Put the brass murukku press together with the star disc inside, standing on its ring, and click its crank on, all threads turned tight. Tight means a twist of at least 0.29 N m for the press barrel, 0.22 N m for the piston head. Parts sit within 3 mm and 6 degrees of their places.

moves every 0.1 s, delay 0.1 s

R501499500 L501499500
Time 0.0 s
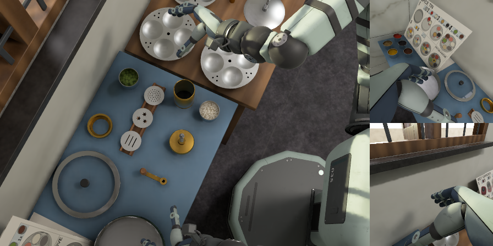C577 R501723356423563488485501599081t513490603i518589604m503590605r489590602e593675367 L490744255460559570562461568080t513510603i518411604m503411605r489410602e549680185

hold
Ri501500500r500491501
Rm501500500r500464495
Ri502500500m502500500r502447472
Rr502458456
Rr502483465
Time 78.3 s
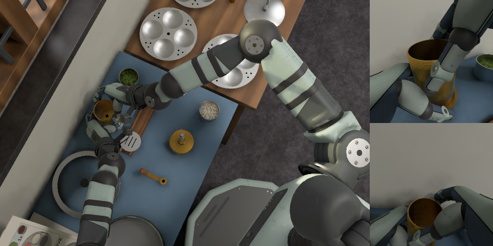C577 R451795333450579465444501583066t512496605i520575606m506575606r491534556e545716348 L450813332529574560590500456064t513500605i520423606m506423605r491464546e456736235

R500500500501501500500t500499500i500506499
R499501502500479499500i500501500m500501500
R498500504499461499500i500499500
R497499504499451500500
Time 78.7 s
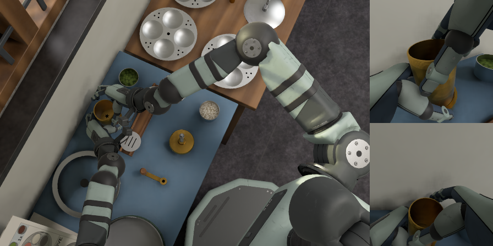C577 R451795333457579457430501572076t513495605i520584605m506584605r491534556e545715348 L450813332529574560590500456064t513500605i520423606m506423605r491464546e456736235

R496498503500449501500
R496498501500452501500i500499500
R497498500500460501500t500504500i500495500m500496500
R499499500500468501500i500494500
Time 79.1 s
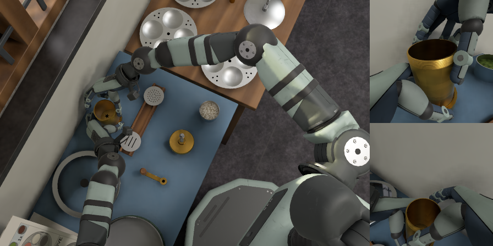C577 R450795333490579440401500517075t513495605i520583605m506583606r491534556e543722348 L450813332529574560590500456064t513500605i520423606m506423605r491464546e456736235

R501499499500482500500t500504500i500495500m500496500
R502499498500495500500t500503500i500495500m500495500
R502499499500509500500t500504500i500494500
R503499500500519500500i500495500m500495500
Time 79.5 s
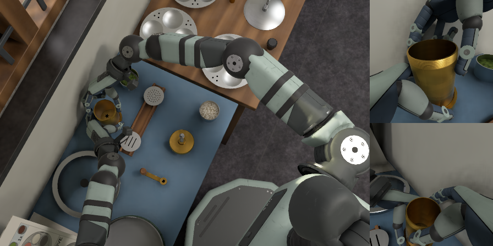C577 R450795333502579439400500497063t512500605i520575605m506577606r491534556e538731344 L450813332529574560590500456064t513500605i520423606m506423605r491464546e456736235

R503499499500530500500t500499500i500495500m500495500e520476514
R504500498500540500500t501498500i500495500m500495500
R505500497500546500500i500495500m500495500 Lt502460494
R505500496500551500500i500495500m500495500
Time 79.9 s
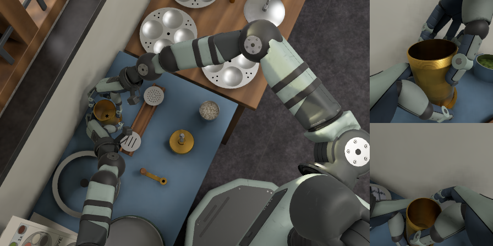C577 R451795333473579445411501545059t512499604i520569605m506571606r491534556e546720350 L450813332529574560590500456064t513500605i520423606m506423605r491464546e456736235

R504500496501548500500t500502500i500511500m500508500
R503499496502538501500t500498500i500518499m500514499
R501498498501521501500t500496500i500518499m500515499
R500499500500497500500i500507500m500507500
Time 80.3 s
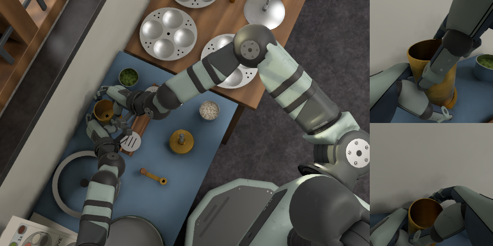C577 R451795332445579471453500588070t512498605i520582605m506580605r491534555e542715345 L450813332529574560590500456064t513500605i520423606m506423605r491464546e456736235

R499501503500475499500i500499500
R498501504500458499500
R496499504500449500500
R496498503500450501500
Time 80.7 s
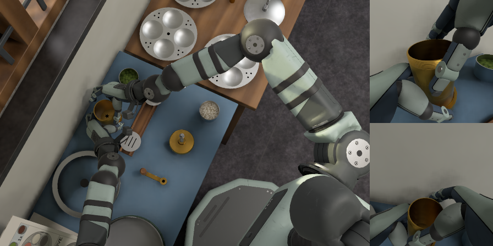C577 R451795333463579452422501562076t512495604i520584605m506584606r491534555e545716348 L450813332529574560590500456064t512500605i520423606m506423605r491464546e456736235

R497498501500453501500t500502500i500497500m500499500
R498498500499461500500t500505500i500494500m500496500
R499499500500471500500i500494500
R500499499500483500500t500504500i500494500m500496500
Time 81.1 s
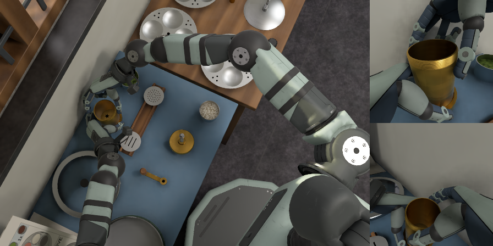C577 R450795333498579439400500504069t513498605i520579605m506582606r491534556e541726347 L450813332529574560590500456064t512500605i520423606m506423605r491464546e456736235

Rt500505500i500494500m500495500
Rt499500500i500494500
Rt500499500i500494500m500495500
Ri500494500m500495500
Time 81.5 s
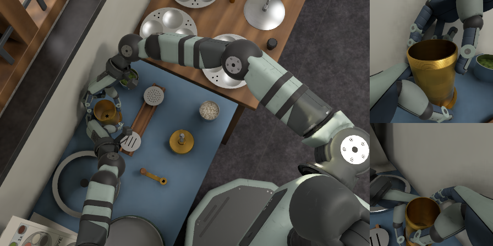C577 R450795333504579439400500494061t512500605i520572605m505576606r491534556e538732344 L450813332529574560590500456064t512500605i520423606m506423605r491464546e456736235

Ri500494500m500495500
R502499499500502500500i500500501m500495500
R504498498500511500500i500501500m500495500
R506496497500522501500m500495500
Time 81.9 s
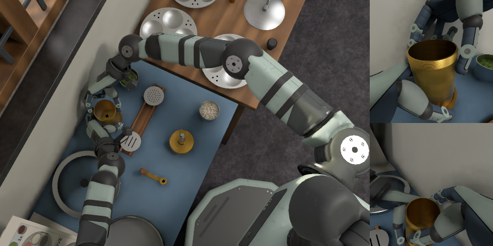C577 R450795333502579439400500497058t512499604i520569606m505570606r491534556e538731344 L450813332529574560590500456064t512500605i520423606m506423605r491464546e456736235

R507497497500534501500m500495500
R506499498500542500500t500508501i500497500m500496499r500500499e518474510
R506500498500547499500t501517501i499492500m500491498r500500497e510481503
R507500497501551499500t501523499i499489499m499488497e494487492
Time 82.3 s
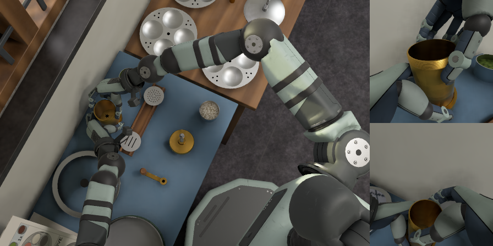C577 R451794332470578446412500548055t512502605i520569605m506570606r491534555e546718350 L450813332529574560590500456064t512500605i520423606m506423605r491464546e456736235

R506500496501547500500t501518500i499492500m499491498r500500499
R504500496501537500500t500506501i499502501m499500500r500500501
R502499497501522500500t500494500i500511500m500510500r500500502
R501499499500507500500t500491499i500513499m500513499r500500502
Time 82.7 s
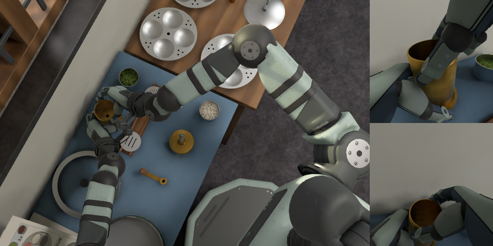C577 R452793332444579474457500590058t512503606i520574606m505574606r491534554e540714343 L451813332530574560590500456064t512500605i520423606m506423605r491464546e456736235

R500500500500498500500t500490499i500511499m500511499
R500500501500494500500t500495499i500505499m500505499
R500500501500493500500i500501500 Lt504460494
R500500501500492500500
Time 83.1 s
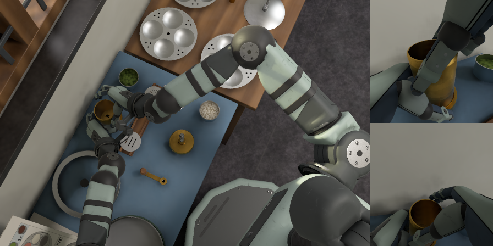C577 R452793332446579471453500588077t512495605i520584605m505584605r491534555e541714344 L451813332529574560590500456064t512500605i520423606m506423605r491464546e456736235

R500500500500492500500
R500499500500492500500
R500500501499480499500
R498500503499462499500t500501500m500499500
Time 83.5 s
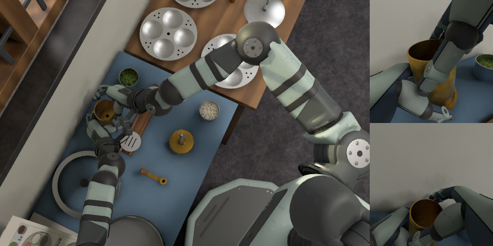C577 R452794332450579464441500581076t512495604i520584605m505584605r491534555e543713346 L451813332529574560590500456064t513500605i520423606m506423605r491464546e456736235

R497499503500451500500t500504500i500496500m500496500
R497499502500451501500t500505500i500495500m500494500
R497499501500455501500t500505500i500495500m500494500
R498499500500463500500t500505500i500496500m500495500
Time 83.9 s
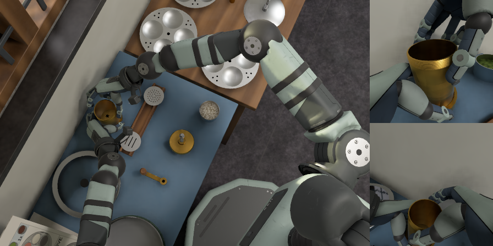C577 R451794333484579441403500526067t513499605i520579605m505579605r491534555e545719349 L451813332529574560590500456064t513500605i520423606m506423605r491464546e456736235

R499499499499474500500t500505500i500495500m500495500
R501499499499488500500t499500500i500495500m500495500
R502499499500501500500t500499500i500495500m500495500
R502499499500513500500i500495500m500495500
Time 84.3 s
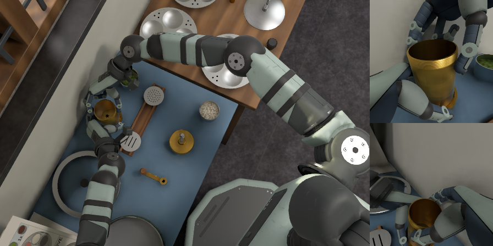C577 R451794333502579439400500497058t512501604i520573605m505572605r491534555e539728345 L451813332529574560590500456064t513500605i520423606m506423605r491464546e456736235

R503500499500524500500i500495500m500495500
R504500499500535500500i500495500m500500501
R505500498500542500500t500507501i500498500m500498500e516477508
R506500497500548500500t501516500i499495499m500493498r500500498
